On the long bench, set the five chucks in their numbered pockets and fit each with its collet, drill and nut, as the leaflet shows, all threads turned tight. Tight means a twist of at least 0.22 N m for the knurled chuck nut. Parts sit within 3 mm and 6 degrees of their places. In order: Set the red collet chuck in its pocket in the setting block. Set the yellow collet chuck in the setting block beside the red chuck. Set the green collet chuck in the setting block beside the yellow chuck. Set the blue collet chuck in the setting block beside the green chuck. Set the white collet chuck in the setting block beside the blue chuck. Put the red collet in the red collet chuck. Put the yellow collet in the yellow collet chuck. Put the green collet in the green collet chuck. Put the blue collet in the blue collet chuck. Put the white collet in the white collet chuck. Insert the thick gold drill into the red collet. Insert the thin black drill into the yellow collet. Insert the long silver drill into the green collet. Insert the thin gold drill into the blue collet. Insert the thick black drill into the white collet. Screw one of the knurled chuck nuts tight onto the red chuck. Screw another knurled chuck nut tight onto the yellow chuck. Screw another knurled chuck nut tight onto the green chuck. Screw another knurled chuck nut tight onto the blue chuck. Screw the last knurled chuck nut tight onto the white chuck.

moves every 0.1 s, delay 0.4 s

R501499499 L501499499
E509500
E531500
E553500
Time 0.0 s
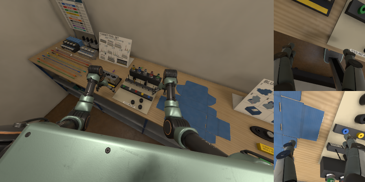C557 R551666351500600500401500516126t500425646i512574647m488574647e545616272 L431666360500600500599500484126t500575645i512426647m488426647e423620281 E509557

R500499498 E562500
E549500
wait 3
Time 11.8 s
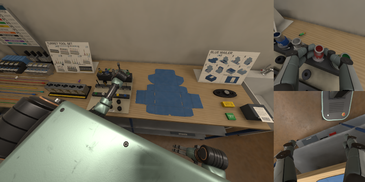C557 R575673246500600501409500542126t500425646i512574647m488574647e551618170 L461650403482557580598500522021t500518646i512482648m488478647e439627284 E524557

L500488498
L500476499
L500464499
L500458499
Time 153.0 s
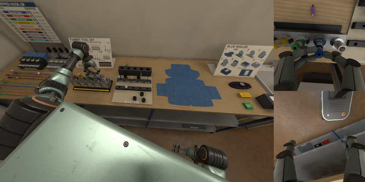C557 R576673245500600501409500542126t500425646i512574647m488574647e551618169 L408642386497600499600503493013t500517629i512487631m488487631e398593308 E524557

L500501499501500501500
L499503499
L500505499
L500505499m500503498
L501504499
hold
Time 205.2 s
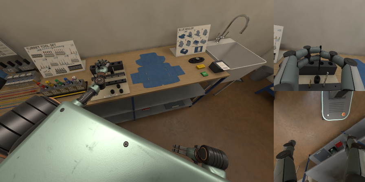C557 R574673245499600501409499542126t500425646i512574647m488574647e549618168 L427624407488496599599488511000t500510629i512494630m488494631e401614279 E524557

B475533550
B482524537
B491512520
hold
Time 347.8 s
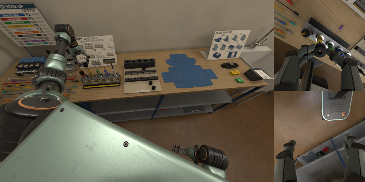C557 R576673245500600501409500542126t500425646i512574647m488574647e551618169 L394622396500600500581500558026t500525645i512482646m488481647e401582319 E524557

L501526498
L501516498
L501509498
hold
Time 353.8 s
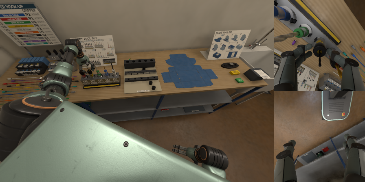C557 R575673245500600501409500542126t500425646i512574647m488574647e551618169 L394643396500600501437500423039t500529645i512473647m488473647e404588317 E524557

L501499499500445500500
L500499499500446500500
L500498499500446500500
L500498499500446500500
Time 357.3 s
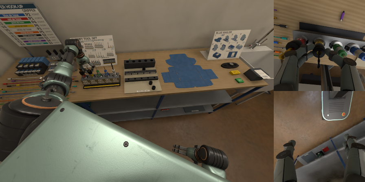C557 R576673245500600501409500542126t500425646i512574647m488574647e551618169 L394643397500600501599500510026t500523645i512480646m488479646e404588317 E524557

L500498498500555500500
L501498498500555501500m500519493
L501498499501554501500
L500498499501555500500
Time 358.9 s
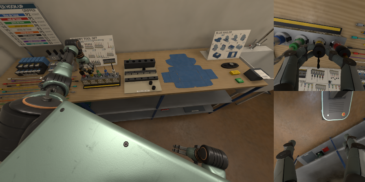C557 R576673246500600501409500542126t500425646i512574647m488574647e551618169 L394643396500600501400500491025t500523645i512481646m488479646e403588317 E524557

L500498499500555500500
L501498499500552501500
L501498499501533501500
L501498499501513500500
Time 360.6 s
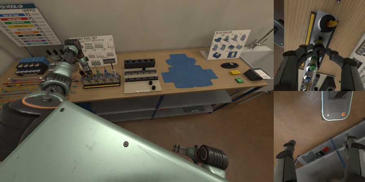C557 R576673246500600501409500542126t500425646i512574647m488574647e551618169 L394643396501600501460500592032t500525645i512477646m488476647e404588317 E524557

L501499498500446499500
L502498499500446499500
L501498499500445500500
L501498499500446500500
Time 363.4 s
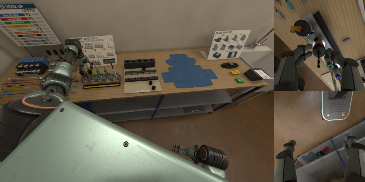C557 R575673245500600501409500542126t500425646i512574647m488574647e551618169 L394643397500600501547499588038t500528645i512473646m488473647e404588317 E524557

Lt500496501
Lt500496500i500505500m500505500
Lt500495500i500506500m500501500
Lt500499500i500506500
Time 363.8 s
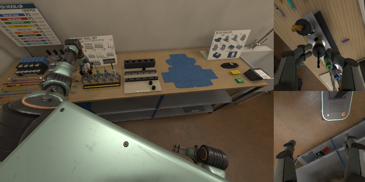C557 R575673245500600501409500542126t500425646i512574647m488574647e551618169 L394643397500600500546500589038t500528645i512473646m488473647e404588317 E524557

Lt500495499i500504499m500505499
Lt500485495i500511496m500513496
Lt500480492i500514494m500516495
L500498499500504500500
L501498499500522500500t500481493i500515495m500516495
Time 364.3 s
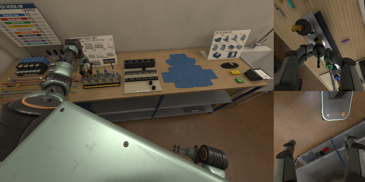C557 R575673245500600501409500542126t500425646i512574647m488574647e551618169 L394643397500600500546500589029t500524646i512478647m488477647e404588317 E524557

L501498498501542500500t500481493
L501498498501552500500
L501498499500555500500
L501498499500554501500
L501498499501555501500
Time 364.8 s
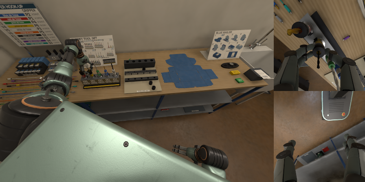C557 R575673245500600501409500542126t500425646i512574647m488574647e551618169 L394643397500600500563500578027t500522645i512479646m488478647e404588317 E524557

L500498499501554500500i500514495
L500498499500554500500t500480492i500515495m500517494
L500498499500555500500t500478491i500516494m500519494
L501498499500555500500t500475489i500518493m500521492
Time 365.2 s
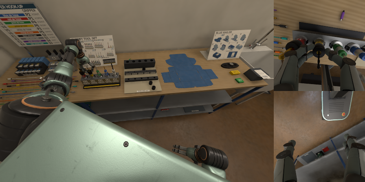C557 R575673245500600501409500542126t500425646i512574647m488574647e551618169 L394643397500600500600500510026t500522645i512480646m488478647e404588318 E524557

L500498499501555501500t500474489i500519493
L500498499501553501500
L500498499501555500500
L500498499500555500500
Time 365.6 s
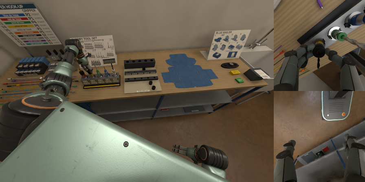C557 R575673246500600501409500542126t500425646i512574647m488574647e551618169 L394643397501600500577500436026t500522645i512480646m488478647e404588318 E524557

L500498499501555501500
L501498499501554501500
L500498499501554500500
L500498499500554500500
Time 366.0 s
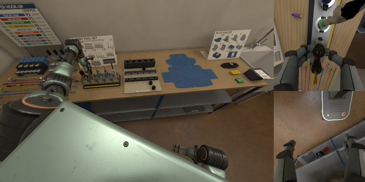C557 R575673246500600501409500542126t500425646i512574647m488574647e551618170 L394643397501600500509500400026t500522645i512480646m488478647e404588317 E524557

L500498500500555500500
L501498500501554500500
L501498499501555500500
L501499499501555500500
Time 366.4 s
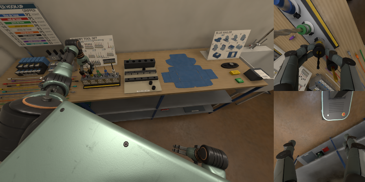C557 R576673246500600501409500542126t500425646i512574647m488574647e551618170 L394643396500600500436501423026t500522645i512480646m488478647e403588317 E524557

L501498499500556500500
L501498499501555501500
L501498499501554501500
L501498499500554500500t500477490i500517494m500519493
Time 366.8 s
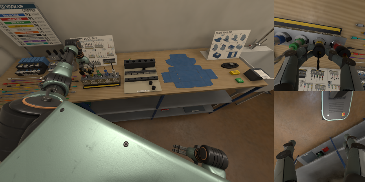C557 R576673246500600501409500542126t500425646i512574647m488574647e551618170 L394643396500600500400500490026t500522645i512480646m488478647e403588317 E524557

L501498500500555500500t500478491i500516495m500518494
L501498500501550500500t500480492i500514495m500517494
L501498499501532500500t500478491i500516495m500519494
Lt500475489i500518493m500521492
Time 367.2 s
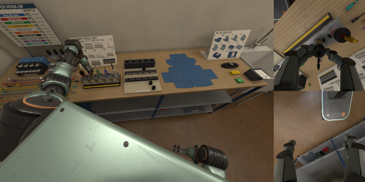C557 R576673246500600501409500542126t500425646i512574647m488574647e551618169 L394643396500600501424500564026t500522645i512480646m488478647e403589317 E524557

L501498498500502500500t500474489i500519493
hold
L501498499t500477490i500516494m500519493
Lt500486495i500510497m500512496
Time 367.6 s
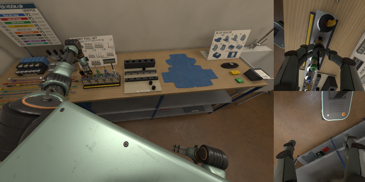C557 R576673246500600501409500542126t500425646i512574647m488574647e551618169 L394643397501600501471500596026t500522645i512480647m488478647e404588317 E524557

Lt500497499i500503499m500503499
Lt500501500i500499500m500499500
Lt500502500i500498500m500498500
L501498499500493500500t500503500i500497500m500497500
L501499498500474500500t500504500i500495500m500496500
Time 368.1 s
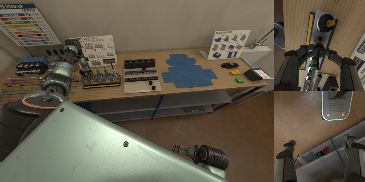C557 R576673245500600501409500542126t500425646i512574647m488574647e551618169 L394643396501600500472500596026t500522645i512480647m488478647e404588317 E524557

L501499498500456500500i500495500
L500498498500448500500i500497500m500499500
L500498498500445500500
L500499498500445500500
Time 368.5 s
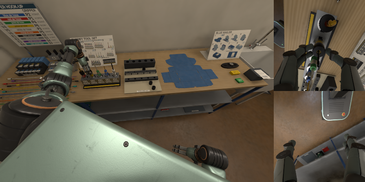C557 R576673246500600501409500542126t500425646i512574647m488574647e551618169 L394643397501600500464500593033t500526646i512476647m488474647e404588317 E524557

L501499498500445500500
L501498498500446500500
L501498498500445499500
L501498499500446499500
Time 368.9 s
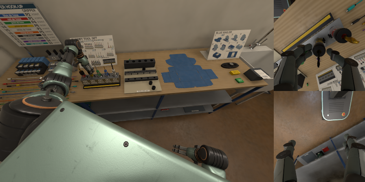C557 R575673245500600501409500542126t500425646i512574647m488574647e551618169 L394643396500600501410500543039t500528646i512472647m488472647e403588317 E524557

L501498499500445500500
L501498499500446500500
L501499499500445500500
L501499499500445499500
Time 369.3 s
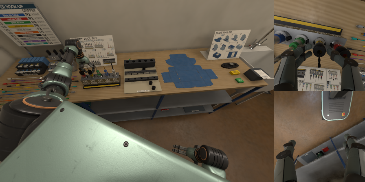C557 R575673245500600501409500542126t500425646i512574647m488574647e551618169 L394643396500600501406501467039t500528646i512473647m488473647e403588317 E524557

L501498499500446499500
L500498499500446500500
L500499499500446500500
L501499499500445500500
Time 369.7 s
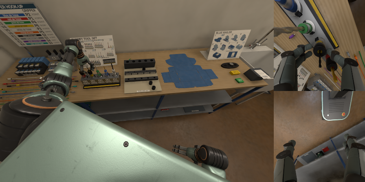C557 R575673245500600501409500542126t500425646i512574647m488574647e551618169 L394643396500600500457500410039t500528646i512473647m488473647e404588317 E524557

L501498499500446500500
L500498498500446500500
L500499498500446500500
L500499499500446500500
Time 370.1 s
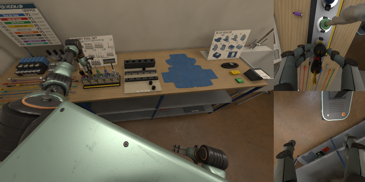C557 R575673245500600501409500542126t500425646i512574647m488574647e551618169 L394643397500600500534500406039t500529646i512473647m488473647e404588317 E524557

L500498499500446499500
L500498499501446500500
L500498499500445500500
L500498498500446500500
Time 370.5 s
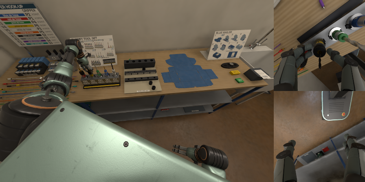C557 R575673245500600501409500542126t500425646i512574647m488574647e551618169 L394643397500600500591500458039t500529646i512473647m488473647e404588317 E524557

L501498498500446500500
L500499498500445500500
L500499498500452500500
L500498498500472500500
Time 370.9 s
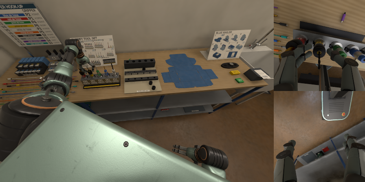C557 R575673245500600501409500542126t500425646i512574647m488574647e551618169 L394643397500600500594500534039t500529646i512473647m488473647e404588318 E524557

hold
hold
L501499499t500498500i500502500m500502500
Lt500495500i500506500m500506500
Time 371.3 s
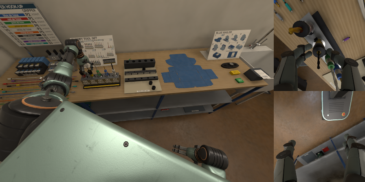C557 R575673245500600501409500542126t500425646i512574647m488574647e551618169 L394643397500600500549500587039t500529646i512473647m488473647e404588317 E524557

Lt500495500
Lt500495500i500506500m500506500
Lt500498500i500506500m500501500
Li500502499m500503499
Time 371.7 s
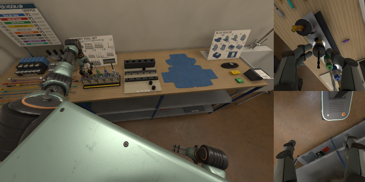C557 R575673245500600501409500542126t500425646i512574647m488574647e551618169 L394643397500600500546500589037t500528646i512473647m488474647e404588317 E524557

Lt500488496i500508497m500510497
Lt500480492i500514494m500516494
Li500514495
L501498499501516500500m500516495
L501498499501539500500
L501498499500553500500
L501498499500557500500m500515495
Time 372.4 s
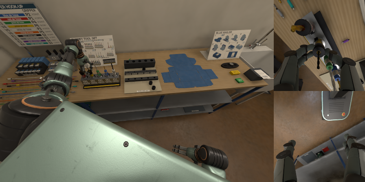C557 R576673245500600501409500542126t500425646i512574647m488574647e551618169 L394643397500600500546500589026t500522645i512480646m488478647e404588318 E524557

L500498499501557500500
L500498499501557500500t500481493i500514495m500516495
L500498499501558501500t500479491i500516494m500518494
L501498499500558501500t500476490i500518494m500520493
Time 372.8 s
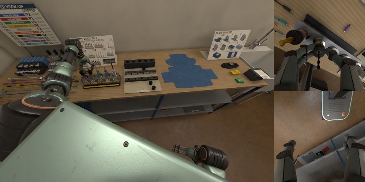C557 R576673245500600501409500542126t500425646i512574647m488574647e551618169 L394643397500600500586500550026t500522645i512480646m488478647e404588318 E524557

L501498499500558501500t500475489i500519493m500521492
L501498499500558500500
L500498498501558500500
L500498498501557500500
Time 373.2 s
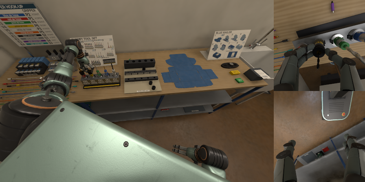C557 R575673245500600501409500542126t500425646i512574647m488574647e551618169 L394643397500600501596500470026t500522645i512480646m488478647e404588317 E524557

L500498499501558501500
L500498499500556501500
L501498499500541500500
L501498500500518500500
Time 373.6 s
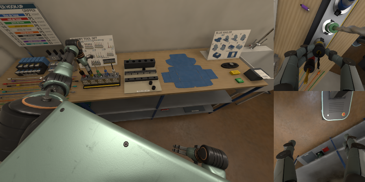C557 R575673246500600501409500542126t500425646i512574647m488574647e551618169 L394643396500600501542500409025t500522645i512480646m488479646e404588317 E524557

hold
hold
L501498499501500500500
hold
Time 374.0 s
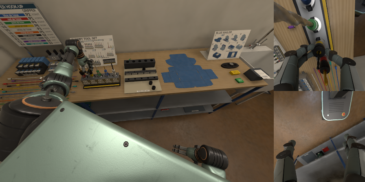C557 R575673246500600501409500542126t500425646i512574647m488574647e551618170 L395643396500600500477500403025t500522645i512480646m488479646e404589317 E524557

hold
hold
hold
L500498499501522500500
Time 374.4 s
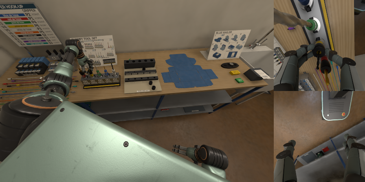C557 R576673246500600501409500542126t500425646i512574647m488574647e551618169 L395643396500600500475500403025t500522645i512480646m488479646e404589317 E524557

L500499499501544500500
L500499499500554500500
L501499499500556500500
L501499500501555500500
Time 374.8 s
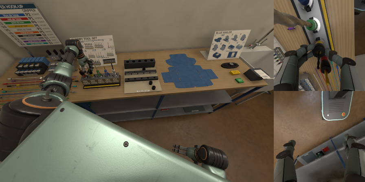C557 R576673246500600501409500542126t500425646i512574647m488574647e551618169 L395643396500600500473500404025t500522645i512480646m488479646e404589317 E524557

L501499500501552500500
L501499499500534500500
L501499499500514500500i500521492m500519493
hold
